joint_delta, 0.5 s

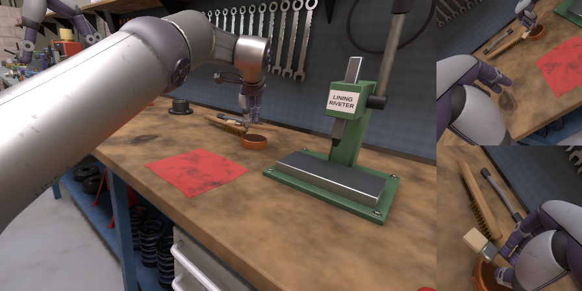R joints 9 53 36 -13 42 -14, 752 -434 88, 15 -6 -99, 99 3 15, 11, tips 17 35 137, 24 64 137, 6 61 138, -12 58 133. L joints -50 24 88 -30 50 30, 458 -72 260, 0 0 -100, -86 51 0, 106, tips 17 12 136, 28 -115 137, 6 -116 138, -18 -116 134. Camera 39 -472 274, 92 17 -36, 20 -98 5

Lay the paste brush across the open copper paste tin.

R505547468427465642489t501513496i499493497m500493497r500500500 L500500500501500499500
